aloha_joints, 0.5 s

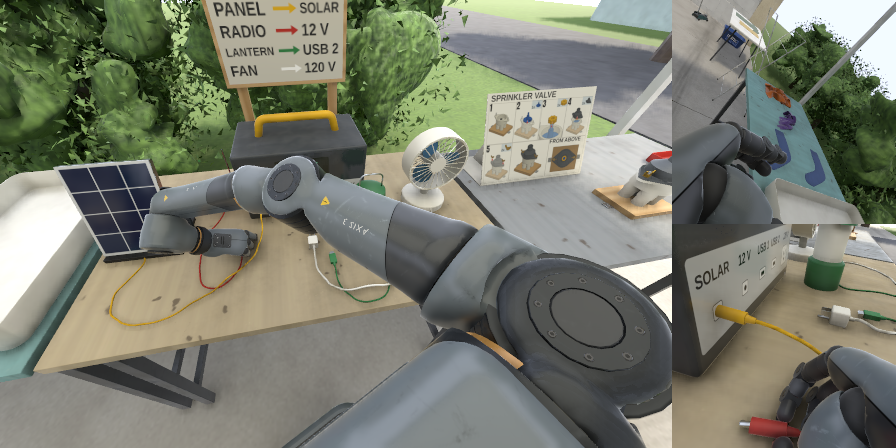R joints 90 7 -107 38 -96 93 -6, 632 -41 -2, 44 -13 -89, -42 -91 -7, 5, tips 18 30 107, 25 58 109, 6 44 75, -13 40 66. L joints -40 38 96 125 -85 74 -104, 266 518 419, 90 -36 -25, -34 -93 15, 96, tips 17 13 122, 29 -106 123, 6 -107 125, -18 -107 121. Torso joints 584. Base. Head -32 46. Camera 117 -42 540, 59 -36 -72, -53 -85 0
[-0.694, 0.661, 1.668, 2.174, -1.477, 1.290, -1.808, 1.00, 0.017, 0.013, 0.122, 0.029, -0.106, 0.123, 0.006, -0.107, 0.125, -0.018, -0.107, 0.121, 1.578, 0.125, -1.867, 0.664, -1.684, 1.629, -0.110, 0.05, 0.018, 0.030, 0.107, 0.025, 0.058, 0.109, 0.006, 0.044, 0.075, -0.013, 0.040, 0.066, 0.584, 0.000, 0.000, 0.000, -0.556, 0.808]

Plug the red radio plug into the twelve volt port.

[-0.695, 0.664, 1.667, 2.174, -1.479, 1.289, -1.805, 1.00, 0.017, 0.013, 0.122, 0.029, -0.106, 0.124, 0.006, -0.107, 0.125, -0.018, -0.107, 0.121, 1.571, 0.117, -1.870, 0.652, -1.686, 1.627, -0.115, 0.00, 0.019, 0.044, 0.102, 0.024, 0.043, 0.102, 0.006, 0.044, 0.072, -0.013, 0.040, 0.063, 0.584, 0.000, 0.000, 0.000, -0.555, 0.808]
